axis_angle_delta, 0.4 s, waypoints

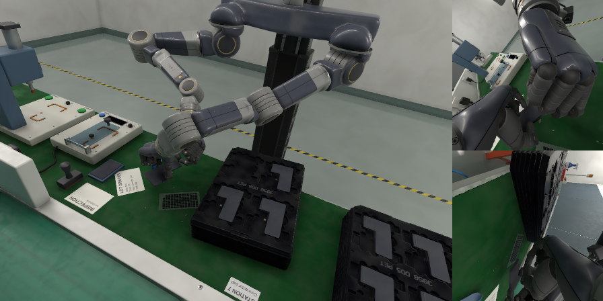R 509 -130 69, 80 -21 -56, 18 98 -12, 0, tips 18 38 106, 20 52 108, 7 44 68, -10 42 60, -21 41 55. L 548 -165 44, 7 -4 -100, 40 92 -1, 19, tips 17 -23 107, 17 -69 108, 6 -45 63, -10 -43 56, -22 -41 51. Camera 992 221 563, -74 -31 -60, -44 89 9

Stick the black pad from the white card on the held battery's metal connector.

right position: 0.0 0.0 0.0; thumb: 0.0 0.2 -0.1; index: 0.0 -0.3 -0.1; middle: 0.0 0.0 -0.1; ring: 0.0 0.0 0.0; little: 0.1 0.0 0.0
left position: -1.1 -0.8 0.0; rotation: 0.04 0.04 -1.00 1.5; gripper: 0.4; thumb: 0.0 -0.8 -0.3; index: 0.1 0.8 -0.3; middle: 0.0 0.0 0.0; ring: 0.0 0.0 0.0; little: 0.0 0.0 0.0
